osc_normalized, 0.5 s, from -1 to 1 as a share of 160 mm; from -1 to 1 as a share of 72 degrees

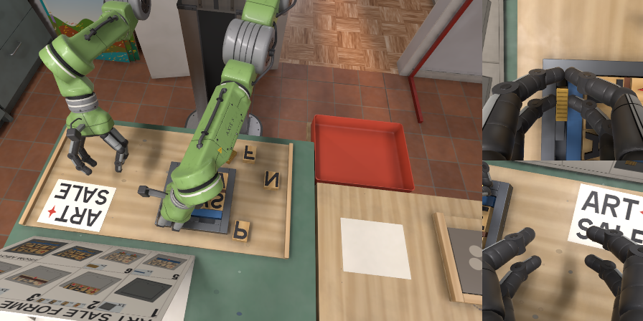R 556 -180 120, 49 12 -87, 22 -98 -1, 55, tips 18 -37 147, 18 34 147, -18 34 147, -18 -34 147. L 637 -10 53, 1 -39 -92, -100 -1 0, 0, tips 18 9 144, 18 -6 143, -18 -13 146, -18 13 146. Base. Camera 834 180 751, -47 -3 -88, -12 99 3

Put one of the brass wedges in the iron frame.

[0.001, 0.002, 0.000, 0.000, 0.000, 0.000, 0.19, 0.000, 0.001, -0.001, 0.000, 0.000, 0.000, 0.000, -0.003, 0.000, 0.000, 0.000, 0.000, 0.003, 0.003, -0.006, 0.000, 0.000, 0.000, 1.00, 0.000, -0.094, -0.045, 0.000, 0.135, -0.073, 0.000, 0.130, -0.072, 0.000, -0.126, -0.073, 0.000, 0.000, 0.000]
